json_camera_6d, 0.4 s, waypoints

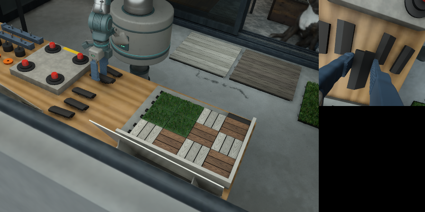R -253 -148 1363, -9 73 68, 46 -58 68, 42. Base. Camera 919, 8 -72 -68
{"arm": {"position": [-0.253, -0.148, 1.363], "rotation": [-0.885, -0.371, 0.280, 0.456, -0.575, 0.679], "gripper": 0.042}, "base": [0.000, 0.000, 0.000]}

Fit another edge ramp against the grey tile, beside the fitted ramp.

{"arm": {"position": [-0.105, -0.130, 1.348], "rotation": [-0.887, -0.370, 0.278, 0.444, -0.511, 0.736], "gripper": 0.032}, "base": [0.000, 0.000, 0.000]}
